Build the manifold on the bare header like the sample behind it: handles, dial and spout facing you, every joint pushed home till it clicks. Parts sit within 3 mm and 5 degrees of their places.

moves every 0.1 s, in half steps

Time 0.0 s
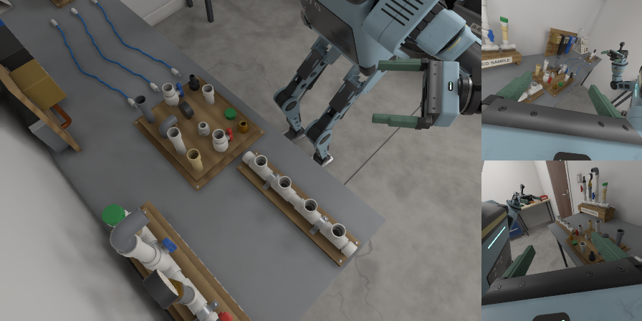C563 R463622462536517408407500464110e468679543 L558619349405518526525489596110e663655366

hold
B501498501
B503491504
B506483508
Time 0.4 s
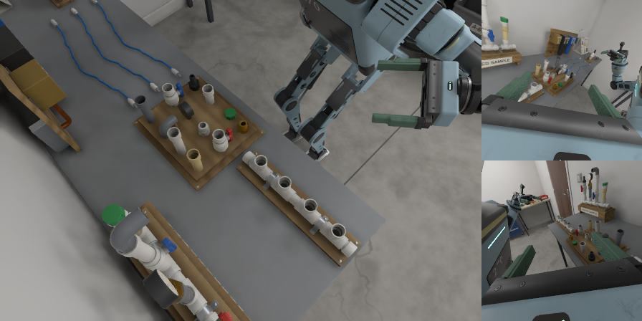C563 R462622462537518409407500463110e467679544 L557619349405518526524489596110e663655368

B509476511
B510471513
B511469514
B511471514
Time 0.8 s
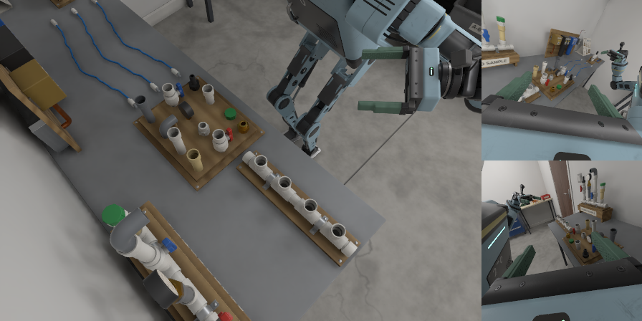C563 R451622466540517410409500459110e454679547 L551619357404518522520489597110e656655378

B509475512
B507481509
B504488505
hold
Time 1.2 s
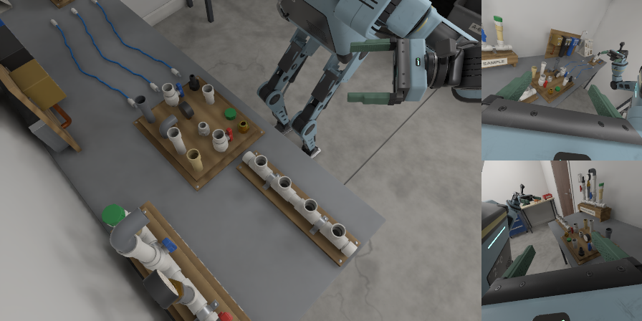C563 R444622468542517411410500457110e444679549 L547619361404519520518489598110e651655386

hold
hold
hold
hold
